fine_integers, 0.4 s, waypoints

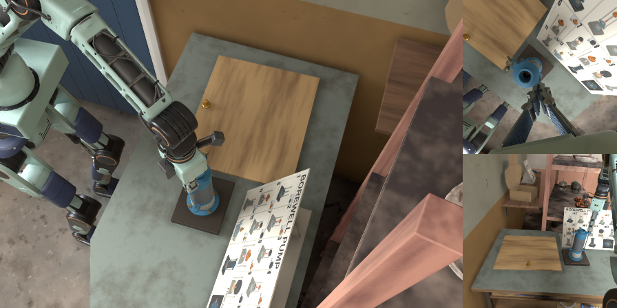R 578 -157 1049, 0 0 -100, 80 -59 0, 2. Base. Camera 799 -537 2054, -13 43 -89, 97 25 -2
57825,-15691,104938,-28037,-14163,-52,249,0,0,0

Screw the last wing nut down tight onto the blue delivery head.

57737,-15740,104938,-28183,-13869,-48,1749,-4,5,1
